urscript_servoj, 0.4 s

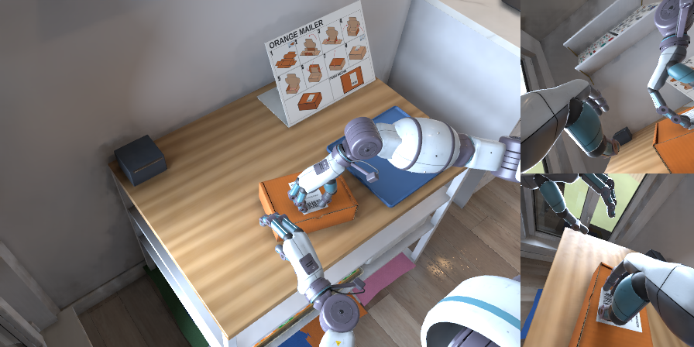R joints 57 35 -53 111 59 -68 -5, 596 2 897, -4 2 -100, 45 89 0, 32, tips 21 30 153, 30 84 155, 6 82 153. L joints 4 41 -29 135 -62 -46 83, 543 180 979, 85 0 -52, -52 1 -85, 69, tips 22 -13 153, 30 -103 154, 5 -103 154. Torso joints 518. Base. Camera 102 578 1996, 48 -38 -79, -61 -80 1
servoj([0.9939, 0.6189, -0.9301, 1.9384, 1.0353, -1.1788, -0.0938]) # right
rq_move(186) # right
set_thumb([0.021, 0.030, 0.153]) # right
set_index([0.030, 0.084, 0.155]) # right
set_middle([0.006, 0.082, 0.153]) # right
servoj([0.0634, 0.7203, -0.5036, 2.3565, -1.0903, -0.8078, 1.4401]) # left
rq_move(107) # left
set_thumb([0.022, -0.013, 0.153]) # left
set_index([0.030, -0.103, 0.154]) # left
set_middle([0.005, -0.103, 0.154]) # left
set_torso([0.518])
set_base([0.000, 0.000, 0.0000])

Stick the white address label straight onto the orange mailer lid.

servoj([1.0229, 0.6481, -0.9012, 1.9783, 1.0860, -1.2298, -0.0736]) # right
rq_move(117) # right
set_thumb([0.022, 0.018, 0.154]) # right
set_index([0.031, 0.101, 0.154]) # right
set_middle([0.005, 0.110, 0.157]) # right
servoj([0.0622, 0.7215, -0.5023, 2.3621, -1.0923, -0.8092, 1.4391]) # left
rq_move(106) # left
set_thumb([0.021, -0.013, 0.153]) # left
set_index([0.029, -0.103, 0.154]) # left
set_base([0.000, 0.000, -0.0001])
